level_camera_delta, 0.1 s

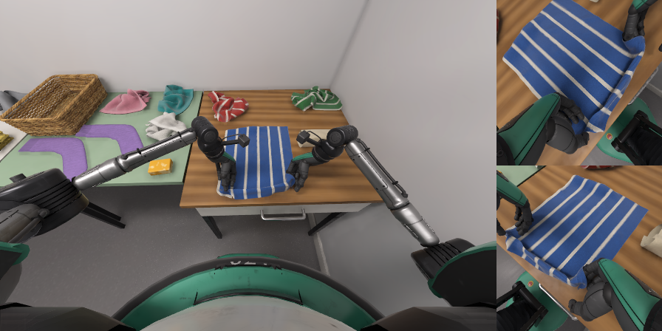R 158 511 271, -23 76 -60, -27 55 79, 31, tips 15 24 124, 21 69 125, 4 70 125, -12 70 121, -28 72 109. L -69 513 272, 0 78 -63, -27 -60 -75, 24, tips 15 -27 125, 21 -66 126, 4 -66 125, -13 -67 122, -27 -69 109. Base. Head 0 52. Camera 1347, 0 82 57, 100 0 0

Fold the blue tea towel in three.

R504499492501500500499t500500500i500500500m500500500r500499500l500500500 L499496499502500500501t500500500i500500500m500499500r500500500l500500500 B500500500
